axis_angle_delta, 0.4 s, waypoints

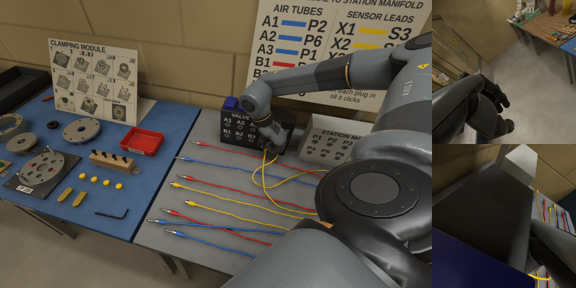R 407 -472 58, 18 4 -98, -83 -52 -18, 7, tips 15 34 124, 24 56 126, 6 59 125, -14 43 57. L 246 524 510, 0 1 -100, -68 -73 -1, 22, tips 16 -28 124, 25 -66 124, 6 -66 124, -13 -40 66. Base. Head -35 48. Camera 114 -45 614, 55 -38 -74, -57 -82 0

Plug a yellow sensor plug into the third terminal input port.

right position: 0.1 -0.2 0.0; rotation: -0.58 -0.78 0.23 0.2; gripper: 0.0; thumb: 0.6 3.3 -1.5; index: -0.2 -1.9 -0.9; middle: 0.0 -1.6 -0.8; ring: 0.0 0.0 0.0
left position: 0.0 0.0 0.0; gripper: 2.2; thumb: 0.0 0.0 0.0; index: 0.0 0.0 0.0; middle: 0.0 0.0 0.0; ring: 0.0 0.0 -0.1
base: 0.0 0.0 0.0
